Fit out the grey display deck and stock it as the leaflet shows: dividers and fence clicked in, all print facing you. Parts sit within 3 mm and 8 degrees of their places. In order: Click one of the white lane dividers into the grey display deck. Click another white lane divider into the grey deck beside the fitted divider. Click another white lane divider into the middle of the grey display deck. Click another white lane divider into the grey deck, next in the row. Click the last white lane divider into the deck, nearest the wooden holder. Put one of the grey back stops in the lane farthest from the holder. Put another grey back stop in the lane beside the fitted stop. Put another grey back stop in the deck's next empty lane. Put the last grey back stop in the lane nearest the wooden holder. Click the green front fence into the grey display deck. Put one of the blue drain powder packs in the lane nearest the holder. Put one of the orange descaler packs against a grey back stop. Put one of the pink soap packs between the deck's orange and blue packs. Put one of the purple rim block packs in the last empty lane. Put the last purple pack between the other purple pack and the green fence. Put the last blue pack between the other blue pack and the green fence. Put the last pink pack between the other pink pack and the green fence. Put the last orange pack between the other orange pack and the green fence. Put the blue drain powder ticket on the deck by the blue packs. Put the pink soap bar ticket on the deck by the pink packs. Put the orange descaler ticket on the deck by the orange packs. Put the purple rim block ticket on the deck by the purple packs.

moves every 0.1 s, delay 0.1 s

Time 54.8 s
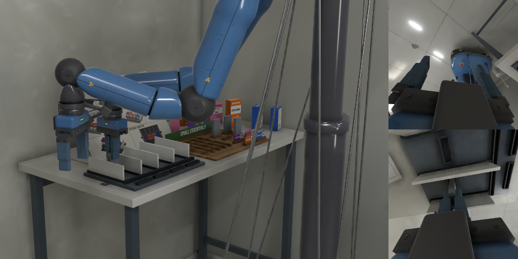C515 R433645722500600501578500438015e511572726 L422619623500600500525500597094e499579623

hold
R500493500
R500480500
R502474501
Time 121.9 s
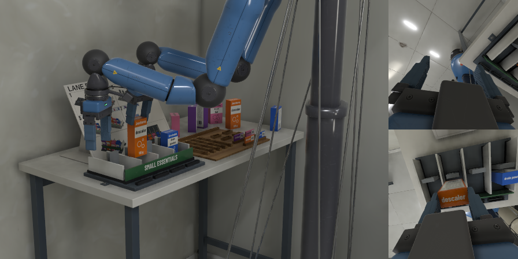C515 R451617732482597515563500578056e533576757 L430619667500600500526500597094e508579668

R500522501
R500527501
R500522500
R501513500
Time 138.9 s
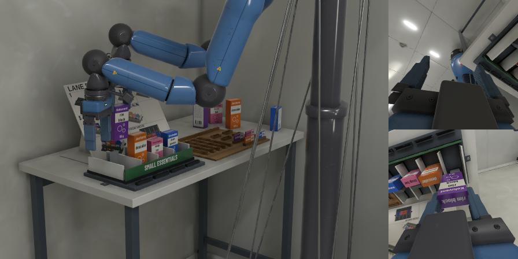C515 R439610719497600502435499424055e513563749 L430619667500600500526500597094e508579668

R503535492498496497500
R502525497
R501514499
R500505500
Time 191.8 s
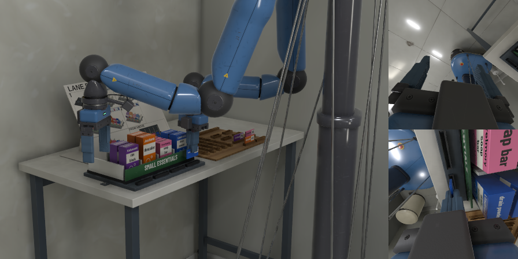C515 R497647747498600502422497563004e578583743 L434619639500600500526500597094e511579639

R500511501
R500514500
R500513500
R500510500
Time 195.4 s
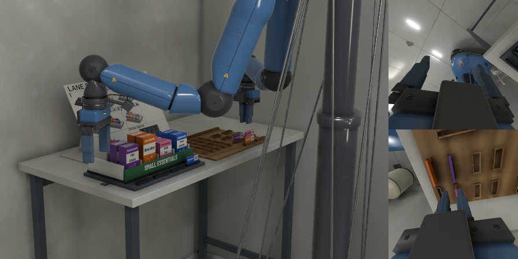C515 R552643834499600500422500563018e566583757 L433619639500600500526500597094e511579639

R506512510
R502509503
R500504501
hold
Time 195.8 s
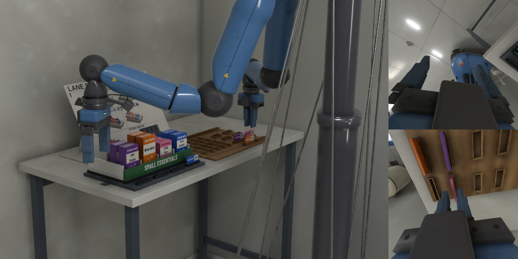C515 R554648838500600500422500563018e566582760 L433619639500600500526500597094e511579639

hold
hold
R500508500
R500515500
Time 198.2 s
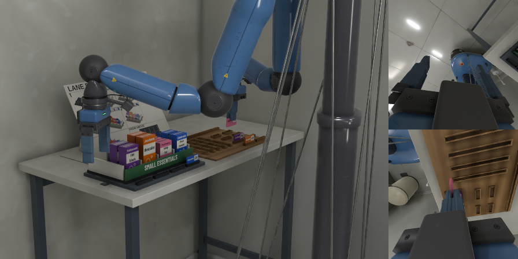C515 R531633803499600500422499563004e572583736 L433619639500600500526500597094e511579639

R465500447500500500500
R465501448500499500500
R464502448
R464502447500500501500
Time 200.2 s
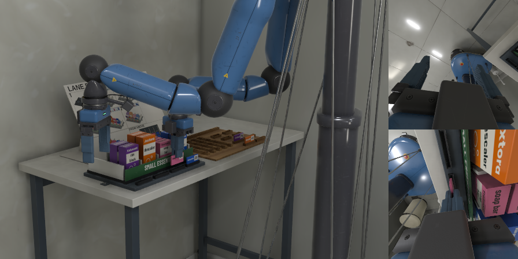C515 R484646731498600502422497562004e564583743 L433619639500600500526500597094e511579639

R500507500
R500511500
R500512500
R500510500
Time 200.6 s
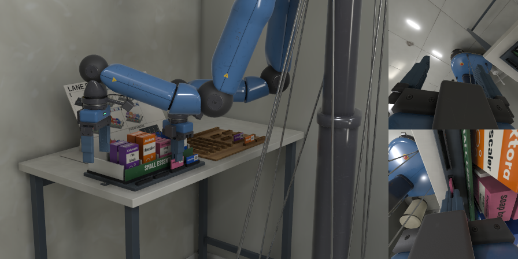C515 R484651731498600502422498563004e564583743 L433619639500600500526500597094e511579639

R500506500
hold
hold
R500501500500500500514
hold
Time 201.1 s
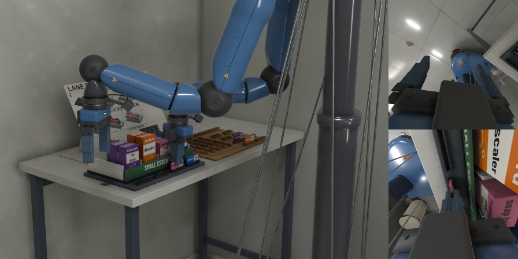C515 R484652731498600501422497563004e564583743 L434619639500600500526500597094e511579639

hold
hold
R500498500
R500489500
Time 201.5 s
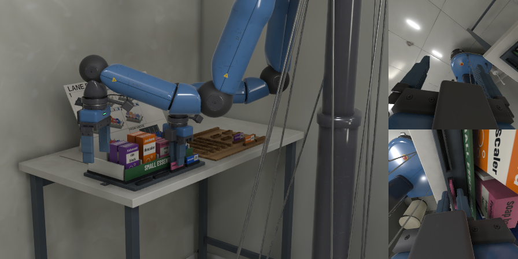C515 R484653731498600501422498563018e564583743 L433619639500600500526500597094e511579639

R501480500
R505478503500501500500
R509480509500502500500
R518485518500504499500
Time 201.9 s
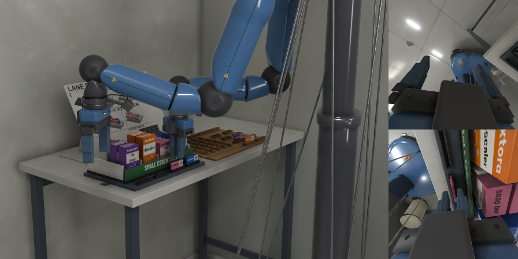C515 R486645733498600501423497564018e567584743 L433619639500600500526500597094e511579639

R526490527499505498500
R532493537498504498500
R535495544498502498500
R536498547
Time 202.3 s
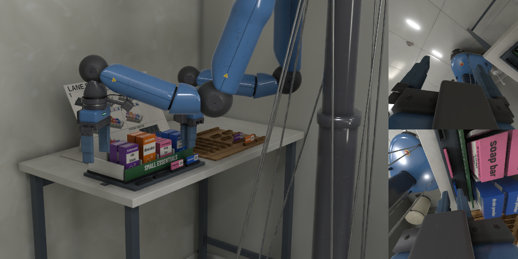C515 R497640746500600499427501568018e579583742 L433619639500600500526500597094e511579639

R536499548499499498500
R535499549499498497500
R534500549499498497500
R534501549499498498500
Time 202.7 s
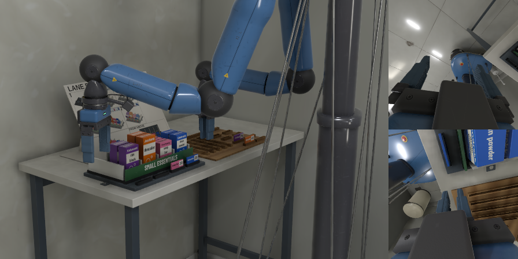C515 R513639768503600496426505567018e583582735 L434619639500600500526500597094e511579639

R535501549499498498500
R536501549500498498500
R537502548501498499500
R538503547502498500500
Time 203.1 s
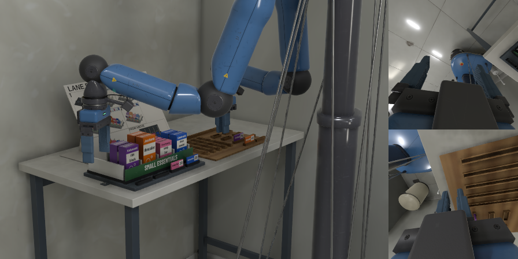C515 R528640790504600494424507565018e577583732 L433619639500600500526500597094e511579639

R539503545503498501500
R538505542503498501500
R535508537504499502500
R527512528504499502500
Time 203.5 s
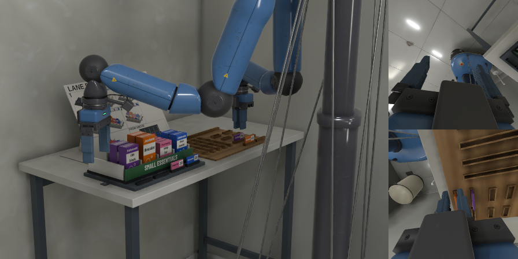C515 R543641807502600496423504563018e572583735 L433619639500600500526500597094e511579639

R517514517503499501500
R508512509
R503509504
hold
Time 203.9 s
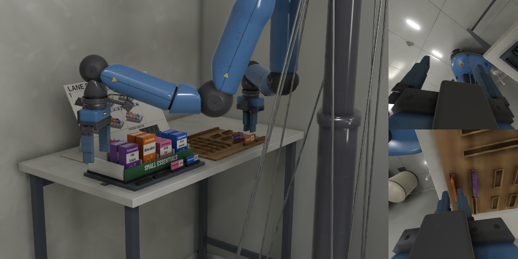C515 R552647815500600500422500563018e570583737 L434619639500600500526500597094e511579639

R500501500
hold
hold
R499508500
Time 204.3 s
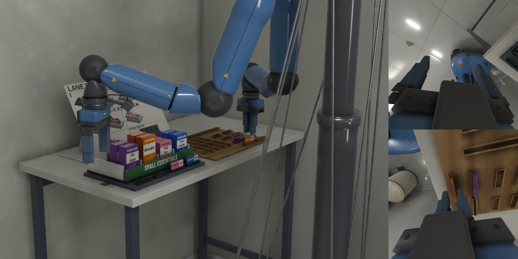C515 R552648815500600500422500563018e570583738 L433619639500600500526500597094e511579639

R499515500
R499514500
R500510500500500500482
R500506500
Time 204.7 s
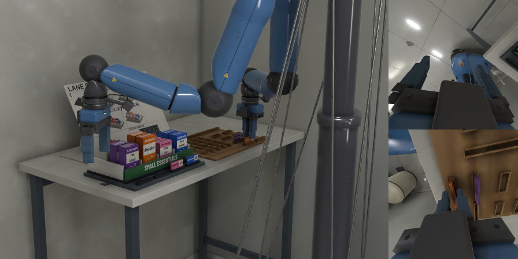C515 R551654815500600500422500563018e570583738 L433619639500600500526500597094e511579639

hold
hold
hold
hold
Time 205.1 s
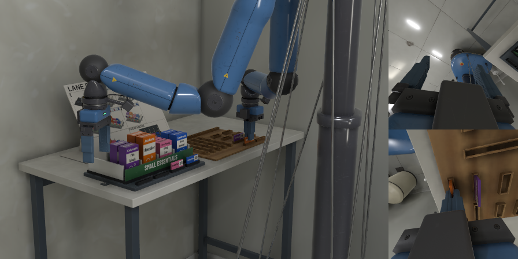C515 R551655815500600500422500563004e570583739 L434619639500600500526500597094e511579639

R500498500
R500489500
R500480499
R496477496
R490478490499500499500
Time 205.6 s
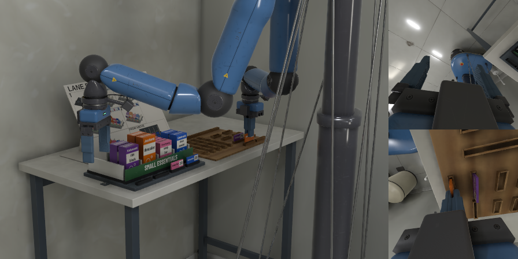C515 R551650815500600500422500563004e570583738 L433619639500600500526500597094e511579639

R479482480498500498500
R468486471497500498500
R461489463497500498500
R458491457497500498500
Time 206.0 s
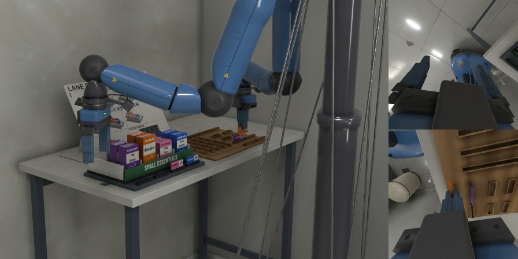C515 R542642807503600498422503563004e572583735 L434619639500600500526500597094e511579639

R458493453
R459494453
R461495452
R461496451500500502500
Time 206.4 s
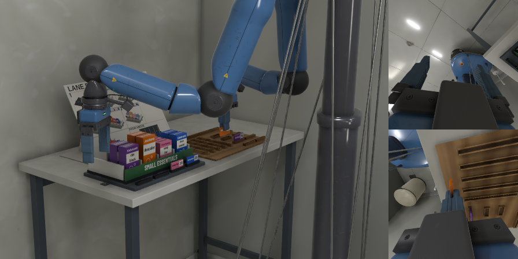C515 R522638784506600496422507563004e580582735 L433619639500600500526500597094e511579639

R461496451
R461497450500500502500
R461498450501500502500
R461498449501500502500
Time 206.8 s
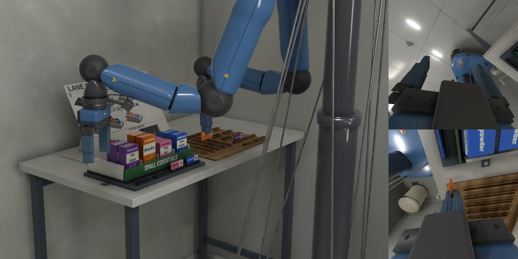C515 R505636762504600499422504562004e579583741 L434619639500600500526500597094e511579639

R462498449500500502500
R462499450500500502500
R461501449500500502500
R462504449500500502500
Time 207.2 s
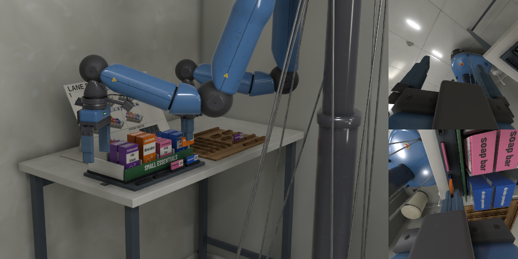C515 R489636739501600501422501562004e565584743 L433619639500600500526500597094e511579639

R465508453500500502500
R468512458500500503500
R476517469
R485519481
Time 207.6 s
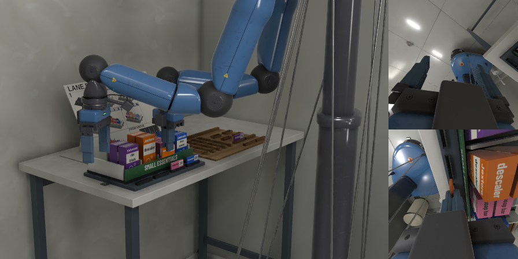C515 R474640720499600502422498562004e552582739 L433619639500600500526500597094e511579639

R493515491500501501500
R497510497
R499505500
hold
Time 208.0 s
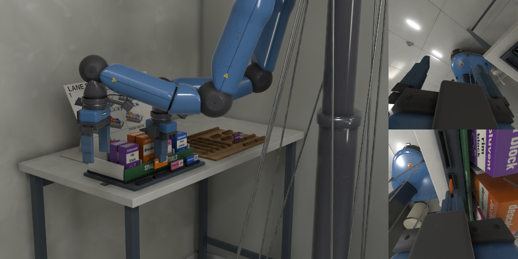C515 R472646716498600502422497563004e549581737 L433619639500600500526500597094e511579639

hold
hold
R501506500
R501512500
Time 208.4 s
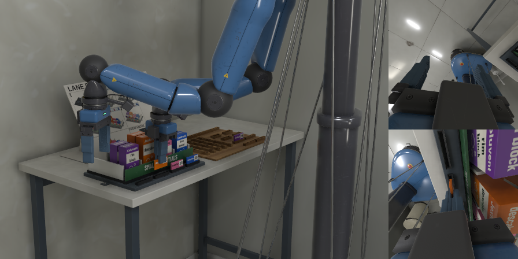C515 R471647716498600502422497563004e549581738 L433619639500600500526500597094e511579639

R500513500
R500513500
R500510500
R500506500
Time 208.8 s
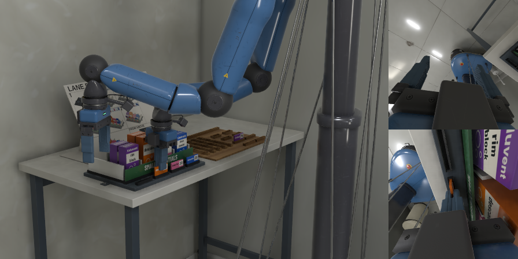C515 R472653716498600502422497563004e549581737 L433619639500600500526500597094e511579639

hold
hold
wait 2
R500501500499500500514
hold
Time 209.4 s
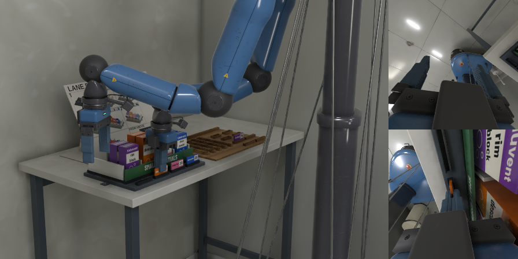C515 R472654716498600502422497563004e548581737 L433619639500600500526500597094e511579639

R501501500500500500500
hold
R500500500
hold
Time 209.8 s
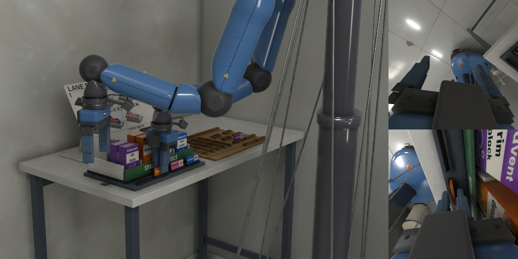C515 R472654716498600502422497563018e549581737 L433619639500600500526500597094e511579639

R500493500
R500481500
R502474503
R506474508
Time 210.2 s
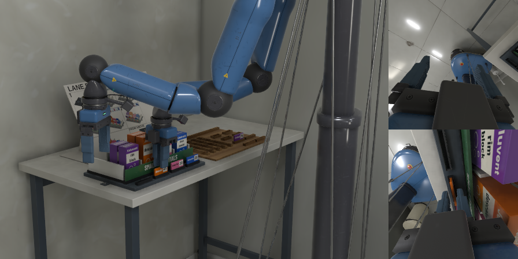C515 R472647716498600502422497563018e550581738 L433619639500600500526500597094e511579639

R513475518500499500500
R522475530501499501500
R530477540501499501500
R534481546500499501500
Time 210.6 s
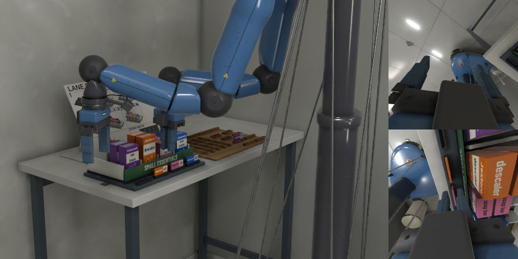C515 R479637726496600502422496562018e557583741 L433619639500600500526500597094e511579639

R534485549
R535488550501500500500
R535491551
R534495552501501500500
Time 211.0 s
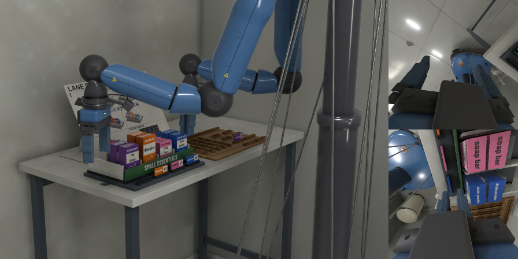C515 R496630751495600501421495562018e577583742 L434619639500600500526500597094e511579639

R534499552
R535502552
R535505552500500498500
R534507553
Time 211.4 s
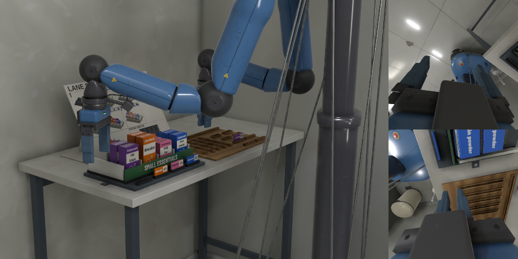C515 R511630774496600501422496562018e583582735 L434619639500600500526500597094e511579639

R534509553
R534511552501501498500
R533512552
R533513553501500498500
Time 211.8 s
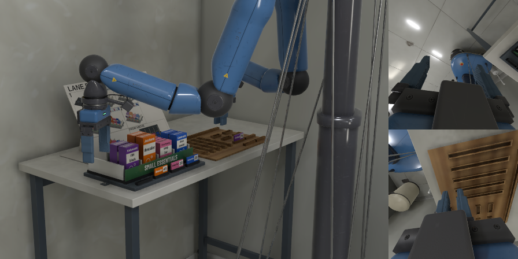C515 R525635797497600500422498563018e576583734 L433619639500600500526500597094e511579639

R533515552500500498500
R532517550500500498500
R527518543
R520519531
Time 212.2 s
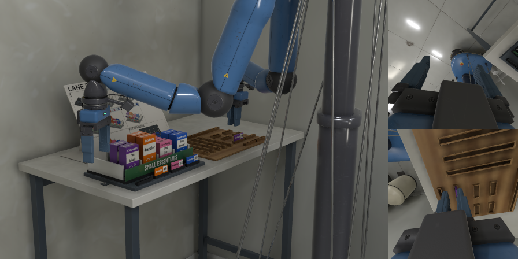C515 R539642818499600499422499563018e568584744 L433619639500600500526500597094e511579639

R512517519501500499500
R506513508
R502508502
hold
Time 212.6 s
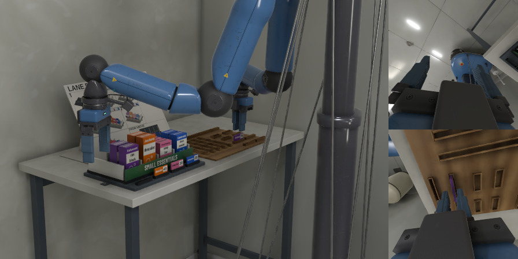C515 R542648823499600500422500563018e567583748 L433619639500600500526500597094e511579639

hold
hold
hold
hold
R500507500
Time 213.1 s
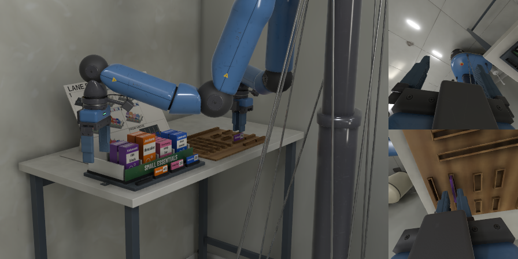C515 R542648823500600500422500563018e567583748 L433619639500600500526500597094e511579639

R499515500
R499515500
R500510500500500500482
R500505500
